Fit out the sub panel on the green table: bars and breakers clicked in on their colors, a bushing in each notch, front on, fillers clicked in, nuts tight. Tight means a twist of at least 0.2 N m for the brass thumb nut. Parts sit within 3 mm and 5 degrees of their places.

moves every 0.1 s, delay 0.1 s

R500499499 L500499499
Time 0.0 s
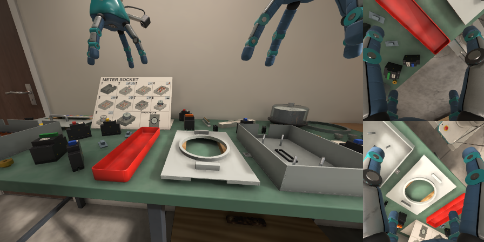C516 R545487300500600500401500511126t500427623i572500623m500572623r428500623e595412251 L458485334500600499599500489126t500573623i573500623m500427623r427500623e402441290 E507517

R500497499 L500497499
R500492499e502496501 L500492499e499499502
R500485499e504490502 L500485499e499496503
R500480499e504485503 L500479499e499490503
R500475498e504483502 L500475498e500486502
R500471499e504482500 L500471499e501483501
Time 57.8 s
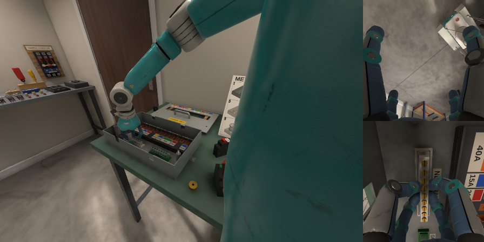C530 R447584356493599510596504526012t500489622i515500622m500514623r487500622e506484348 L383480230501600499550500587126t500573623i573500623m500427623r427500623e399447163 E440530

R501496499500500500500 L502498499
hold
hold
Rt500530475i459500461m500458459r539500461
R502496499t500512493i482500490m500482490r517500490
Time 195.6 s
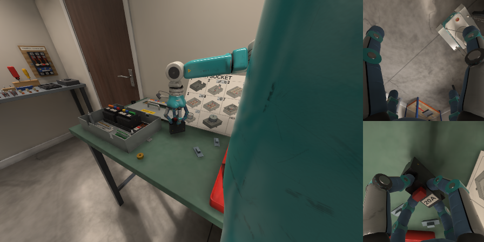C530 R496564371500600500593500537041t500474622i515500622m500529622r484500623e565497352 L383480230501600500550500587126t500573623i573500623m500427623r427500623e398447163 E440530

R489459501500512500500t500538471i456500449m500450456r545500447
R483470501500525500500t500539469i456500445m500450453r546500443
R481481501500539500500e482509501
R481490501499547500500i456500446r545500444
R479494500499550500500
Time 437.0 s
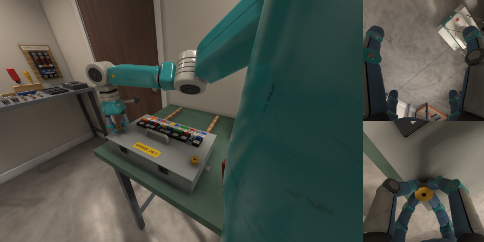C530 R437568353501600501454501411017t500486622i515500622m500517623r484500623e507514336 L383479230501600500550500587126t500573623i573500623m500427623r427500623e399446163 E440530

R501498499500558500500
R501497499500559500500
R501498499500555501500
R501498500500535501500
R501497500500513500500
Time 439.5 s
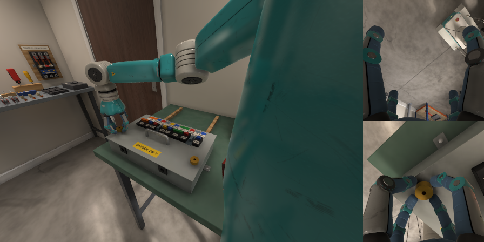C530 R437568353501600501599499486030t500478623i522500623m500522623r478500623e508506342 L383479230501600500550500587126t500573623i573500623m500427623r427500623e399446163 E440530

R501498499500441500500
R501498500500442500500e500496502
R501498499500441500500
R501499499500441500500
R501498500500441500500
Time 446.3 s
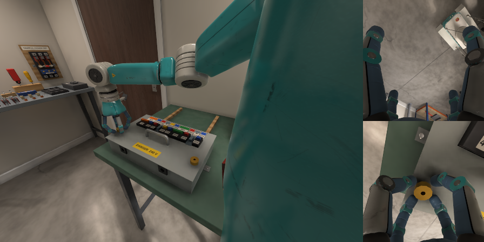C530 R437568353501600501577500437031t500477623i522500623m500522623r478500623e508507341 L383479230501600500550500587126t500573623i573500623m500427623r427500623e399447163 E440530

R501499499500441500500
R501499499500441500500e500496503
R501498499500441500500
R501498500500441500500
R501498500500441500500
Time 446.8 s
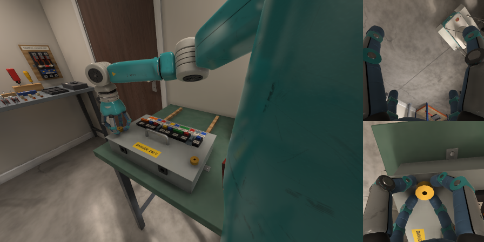C530 R437568353500600501592499540031t500477623i522500623m500522623r478500623e508503343 L383479230501600500550500587126t500573623i573500623m500427623r427500623e399446163 E440530

R501499499500441500500
R500498499500441500500
R501498500500441500500
R501498500500441500500e500498501
R501499499500441500500
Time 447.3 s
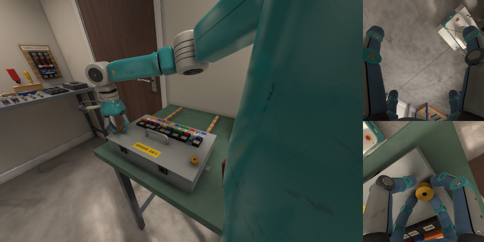C530 R437568353501600500507500600031t500477623i522500623m500522623r478500623e508500344 L383479230501600500550500587126t500573623i573500623m500427623r427500623e399446163 E440530

R501499499500441500500
R501498500501441500500
R501498500501441500500
R501498499500445500500
R501499500500465500500
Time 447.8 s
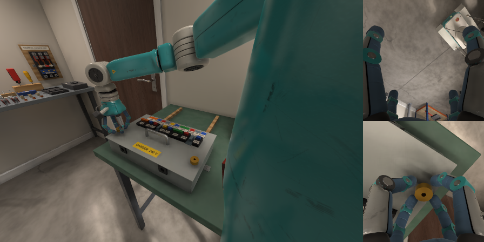C530 R437568353501600501415500553031t500477623i522500623m500522623r478500623e507497345 L383479230501600500550500587126t500573623i573500623m500427623r427500623e399446163 E440530

R501499499500487500500
hold
hold
R500498500500501500500t500504500i496500500m500496500r504500500
R500498501500503500500i495500500
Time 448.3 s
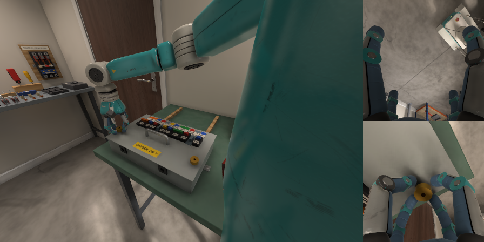C530 R438568353501600501406500534031t500477623i522500623m500522623r478500623e507497345 L383479230501600500550500587126t500573623i573500623m500427623r427500623e399446163 E440530

R500498500500507500500t500504500i495500500m500495500r505500500
R501498500500514500500t500504500i494500500m500495500r505500500
R501499499500532500500t500504500i495500500m500495500r501500500
R501499499500549501500t500505500i494500500m500499500
R501499499500557501500t500508496i487500493m500487493r513500493e502508498
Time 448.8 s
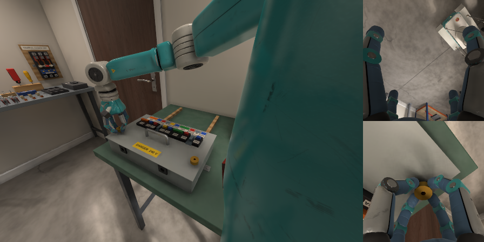C530 R437568353501600501424500565021t500483623i517500624m500518624r481500624e507498345 L383479230501600500550500587126t500573623i573500623m500427623r427500623e399446163 E440530

R501499500499559500500t500516490i476500484m500475484r527500484
R501499500499560500500t500517489i475500482m500473482r528500483
R501498500500559500500t500517489i474500482m500472482r528500483
R501498499500559500500t500514492i477500486m500476486r524500486
R501498499500559500500
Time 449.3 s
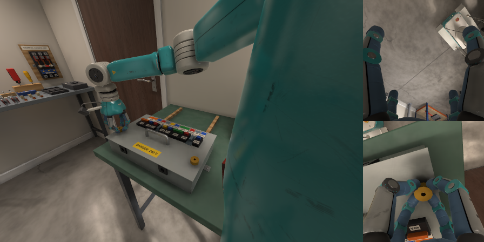C530 R437568353501600500522499598018t500485622i515500623m500516622r483500622e507501344 L383479230501600500550500587126t500573623i573500623m500427623r427500623e399446163 E440530

R501497499500559500500t500516490i474500482m500473482r527500483e502507497
R501498499500559501500t500519488i471500479m500470479r530500480
R501498499500559501500t500521486i469500476m500468476r532500477
R501497499500559500500m500468477
R501497499499559500500
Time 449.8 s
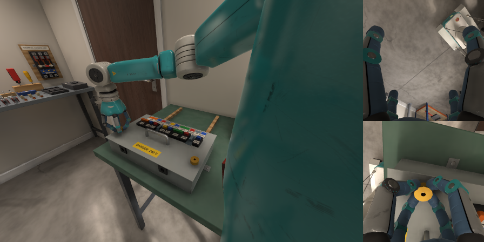C530 R437568353500600501597500526018t500485622i515500623m500516622r484500622e508504342 L383479230501600500550500587126t500573623i573500623m500427623r427500623e399446163 E440530

R501497499500559500500t500520487e501510494
R501497499500559500500
R501497499500559500500
R501497499500559501500
R500497499500560501500
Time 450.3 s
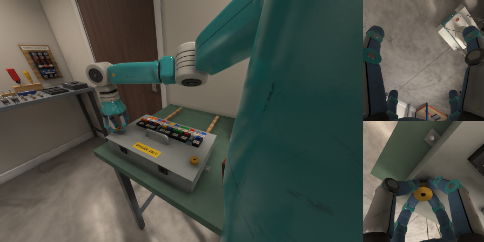C530 R437569353501600500575500434018t500485622i515500622m500516622r484500622e508508340 L383479230501600500550500587126t500573623i573500623m500427623r427500623e399446163 E440530

R500497499500559500500
R500497499500559500500
R500498499500559500500e498510492
R500497499500559500500
R500497500500559500500
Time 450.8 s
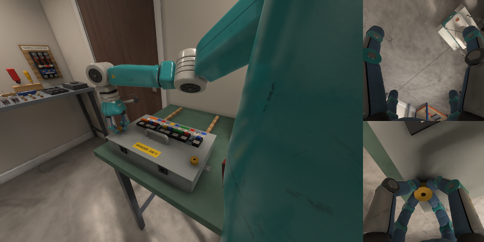C530 R437569353501600500466501406018t500485622i515500622m500516622r484500622e507513336 L383479230501600500550500587126t500573623i573500623m500427623r427500623e399446163 E440530

R500498500500559501500
R500498500500559501500
R500497500500555500500
R500498501500535500500
hold
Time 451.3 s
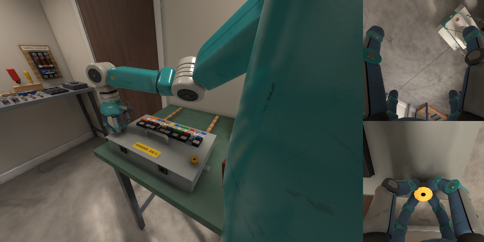C530 R437569353501600500403501474018t500485622i515500622m500516622r484500622e507516333 L383479230501600500550500587126t500573623i573500623m500427623r427500623e399446163 E440530

R501497501i469501477m499469477r531501478
R501498501500500500500i469501477m499468477r532501478
Ri469501477m499468477r532501478
Rt500516491i475501484m499475484r525501485
R501497501501499500500t500506497i491500496m500491496r509500496
R501497501501497500500t500499500i501500500m500501500r499500500
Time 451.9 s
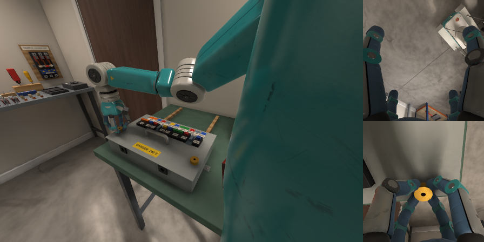C530 R437569353501600500401501486018t500485622i515500623m500516622r483500622e507517333 L383479230501600500550500587126t500573623i573500623m500427623r427500623e399446163 E440530

R501498501500492500500t500498500i502500500m500502500r498500500
R501498501500485500500t500497500i503500500m500503500r497500500
R501498500500468500500t500497500m500503500r497500500e501497502
R501499500500451500500i502500499
R501499499500442500500
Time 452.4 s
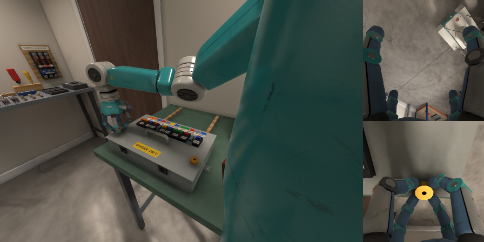C530 R437568353501600501408501461025t500481622i519500624m500520623r481500623e507516334 L383479230501600500550500587126t500573623i573500623m500427623r427500623e399446163 E440530

R501499499501441500500
R500498499501441500500t500499500i502500500m500501500r499500500
R501498500500441500500t500498500i502500500m500501500r499500500
R501498499500441500500
R501498499500441500500i502500500m500501500r499500500e500495504
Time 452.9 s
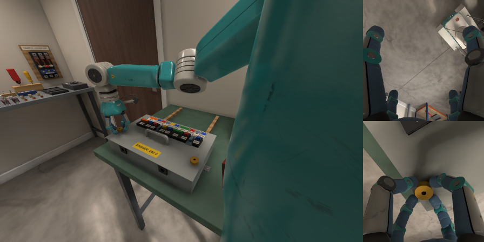C530 R437569353501600501502501400029t500479622i521500623m500522623r479500623e508510339 L383479230501600500550500587126t500573623i573500623m500427623r427500623e399447163 E440530

R500498499500441500500
R501499500500441500500m500501500r499500500
R501498500501441500500
R501498499501441500500
R501498499500441500500
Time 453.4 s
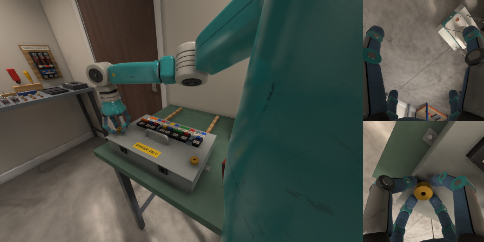C530 R437568353501600501590500456031t500478622i523500623m500523623r478500623e508506341 L383479230501600500550500587126t500573623i573500623m500427623r427500623e399446163 E440530

R500499499500441500500
R500498499500441500500e500496502
R501498499500441500500
R501498499500442500500
R501498500500442500500
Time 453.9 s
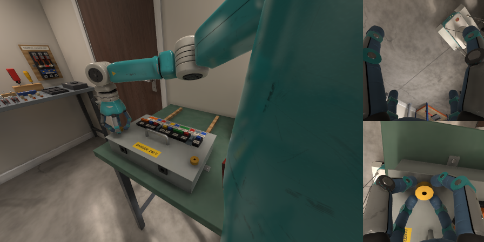C530 R437568353500600501581499559031t500478622i523500623m500523623r477500623e508503343 L383479230501600500550500587126t500573623i573500623m500427623r427500623e399446163 E440530

R501499500500441500500
R501499500501441500500
R501498499500441500500
R501498499500441500500
R501498499500441500500
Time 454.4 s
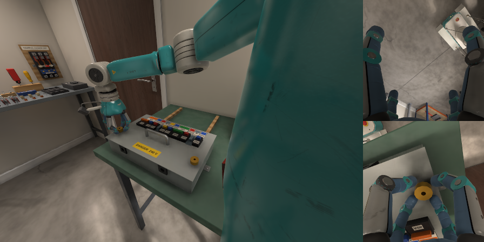C530 R437568353501600500485500599031t500478622i523500623m500523623r477500623e507499344 L383479230501600500550500587126t500573623i573500623m500427623r427500623e399446163 E440530

R501498500500441500500e500497501
R501498500500441500500
R501499500500445500500
R501498500500465500500
hold
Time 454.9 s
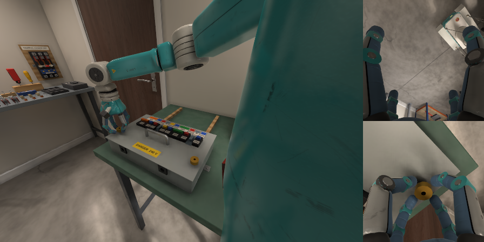C530 R437568353501600500408501539031t500478622i523500623m500523623r477500623e507497345 L383479230501600500550500587126t500573623i573500623m500427623r427500623e399446163 E440530

hold
hold
R500499499t500503500i496500500m500495500r504500500
R500499498500502500500
R500499499500507500500r505500500
R501499499500515500500t500503501i496500500m500495500r505500500
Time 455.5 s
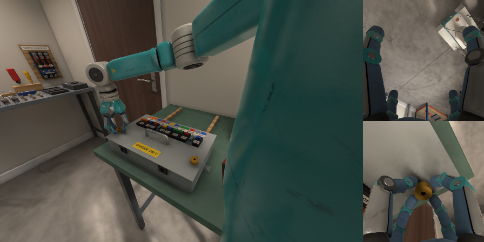C530 R437568353501600500407501536025t500480622i520500623m500519623r480500623e507497345 L383479230501600500550500587126t500573623i573500623m500427623r427500623e399446163 E440530

R501499499500533500500t500503501i496500501m500495500r499500500
R501499499500549500500t500504501m500499500r499500500
R501499499500557500500t500503500i495500500e502509497
R501499500500560500500t500500499i494500499m500500499
R501499500500560500500t500502499i497500499m500497499r502500499
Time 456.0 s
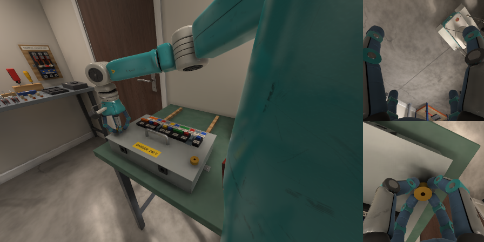C530 R437568353501600500458500591022t500483624i516500624m500519624r479500624e507500344 L383479230501600500550500587126t500573623i573500623m500427623r427500623e399446163 E440530

R502499500500559500500t500511495i486500493m500483492r515500493
R502499500500559500500t500519490i476500485m500473484r526500486
R502498500500560500500t500525484i466500474m500464474r533500477
R502498499500560500500r532500478
R502498499500559500500m500466475
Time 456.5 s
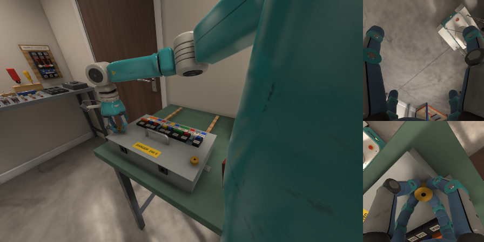C530 R437568353500600500562499578018t500485623i515500623m500517623r483500622e508502343 L383479230501600500550500587126t500573623i573500623m500427623r427500623e399446163 E440530

R502498499500560500500r530500479e501509496
R502498498500560500500
R502497498500559500500
R502498498499559500500
R501498498499559501500
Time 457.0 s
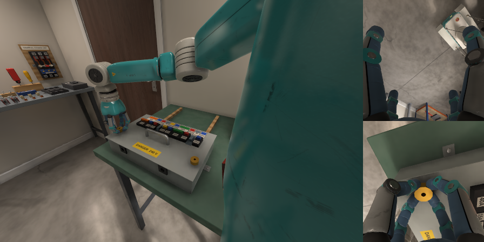C530 R437569353501600501598500480018t500485623i514500623m500517623r483500622e508506341 L383479230501600500550500587126t500573623i573500623m500427623r427500623e399446163 E440530

R501497498500560500500
R501498498500559500500e499510493
R500498498500559500500
R500497498500560501500
R500498498500560501500
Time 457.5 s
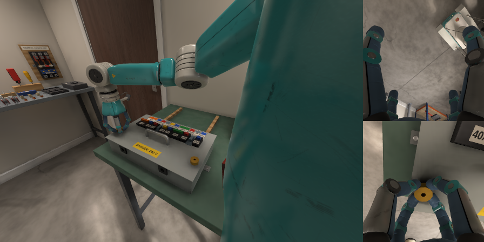C530 R437569353501600501527501404018t500485623i514500623m500517623r483500622e508510338 L383479230501600500550500587126t500573623i573500623m500427623r427500623e399446163 E440530

R500498498499560501500
R500498498499559501500
R499498499500559500500e497510490
R499498499500556500500
R499497499500536501500
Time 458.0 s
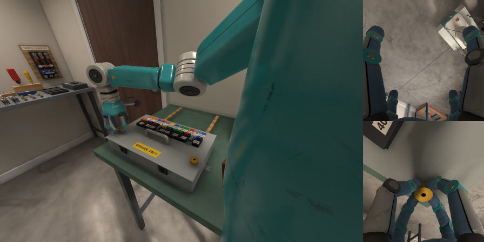C530 R438569353502600500428502431017t500487622i513500622m500518623r481500622e507515335 L383479230501600500550500587126t500573623i573500623m500427623r427500623e398446163 E440530

R496497501t500519488i471501477r533501478
hold
Ri472501478r533501478
R496497501501504501500i472501478r533501478
R496497501501515501500i472502478r533502478
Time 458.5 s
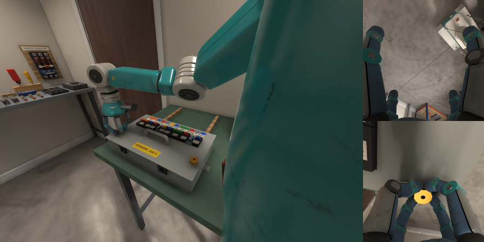C530 R438569353501600500415501448016t500489621i511500622m500519623r481500623e507516335 L383479230501600500550500587126t500573623i573500623m500427623r427500623e398446163 E440530

R496497502500525501500i472502478r533502477
R496497502500519501500i472502478r534502477
R496497503501509500500t500518488i472502478m499464474r534502477
R497498504501503500500t500520487i473503479m499465475r535503477
Ri473503479m499465475r534503477
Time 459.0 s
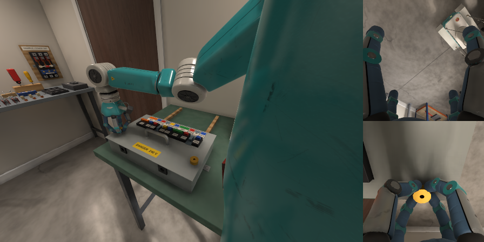C530 R438569352501600500405501470017t500487622i511500622m500517623r480500623e507517334 L383479230501600500550500587126t500573623i573500623m500427623r427500623e398446163 E440530

Rt500516491i479502486m499472483r528502484
Rt500506497i492501496m500490495r510501496
R498497504t500499500i501500500m500501500r499500500
Rt500498500i501500500m500502500r498500500
R499498502t500497500i501500499m500503500r496500500
Rt500497500i502500499m500504500r495500500
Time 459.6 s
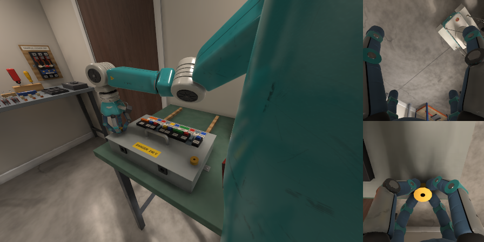C530 R438568353501600500404501471022t500484623i515500623m500519624r479500623e507516333 L383479230501600500550500587126t500573623i573500623m500427623r427500623e399446163 E440530

Rt500487499i514500499m500511499r488500500
Rt500479500i526500499m500518500r481500500
Rt500474500i533500499m500525500r475500500
Rt500472500i531500500m500528500r472500500
Rt500472500i528500501m500529500r470500500
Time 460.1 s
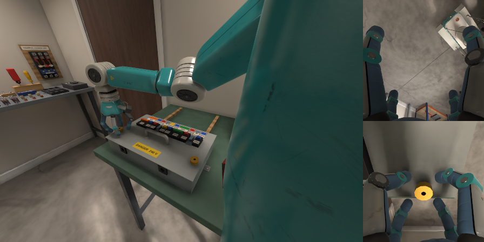C530 R437568353501600501404501471057t500464623i536500623m500535624r462500623e507516333 L383479230501600500550500587126t500573623i573500623m500427623r427500623e399446163 E440530

Rt500472500i526500501m500529500r473500500
Rt500482500i520500500m500521499r482500499
Rt500489500
hold
Rt500498500
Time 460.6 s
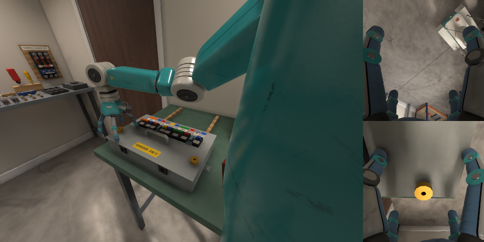C530 R437568353501600501404501471126t500428624i573500623m500572623r428500623e507516333 L383479230501600500550500587126t500573623i573500623m500427623r427500623e399446163 E440530

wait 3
R501498500
R501495500
R501484500
R500473499
R501465499
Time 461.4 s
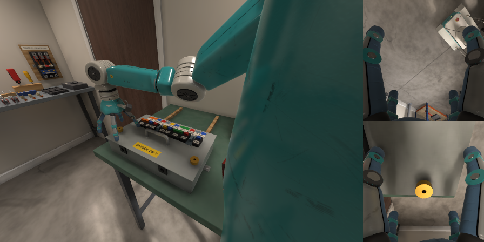C530 R437564353501600501404501471126t500427623i573500623m500572623r428500623e507515335 L383479230501600500550500587126t500573623i573500623m500427623r427500623e399446163 E440530

R500463498
R496464495
R490467490
R481474482
R473482475
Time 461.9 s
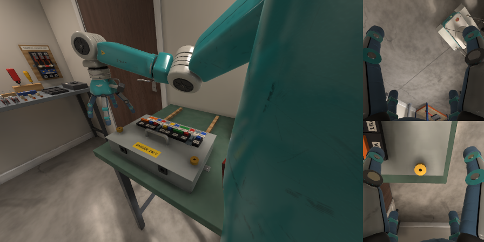C530 R434547350501600501404501471126t500427623i573500623m500572623r428500623e501508336 L383479230501600500550500587126t500573623i573500623m500427623r427500623e399446163 E440530

R468489471
R467493469
R467494469
R469494470
R474495475
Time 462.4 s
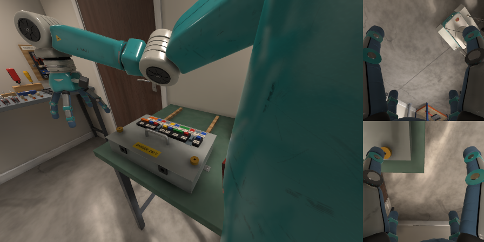C530 R416542335501600501404501471126t500427623i573500623m500572623r428500623e485500324 L383479230501600500550500587126t500573623i573500623m500427623r427500623e399446163 E440530

R480496481
R489497489
hold
hold
hold
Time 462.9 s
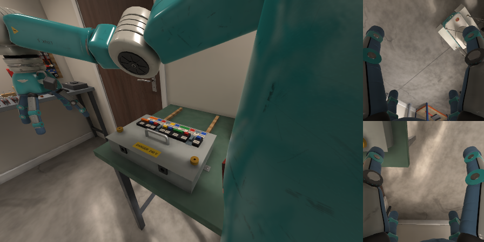C530 R409541328501600501404501471126t500427623i573500623m500572623r428500623e480496319 L383479230501600500550500587126t500573623i573500623m500427623r427500623e399446163 E440530

hold
hold
hold
hold
hold
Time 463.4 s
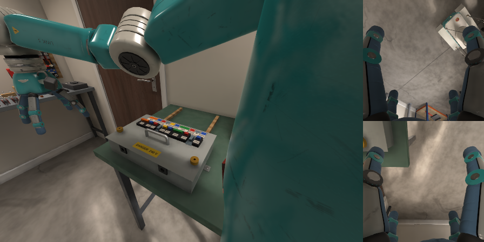C530 R409541328501600501404501471126t500427623i573500623m500572623r428500623e480496319 L383479230501600500550500587126t500573623i573500623m500427623r427500623e399446163 E440530

hold
hold
hold
hold
hold
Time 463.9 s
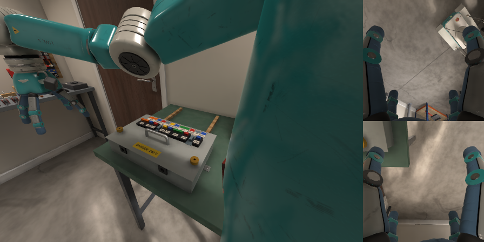C530 R409541328501600501404501471126t500427623i573500623m500572623r428500623e480496319 L383479230501600500550500587126t500573623i573500623m500427623r427500623e399446163 E440530

done
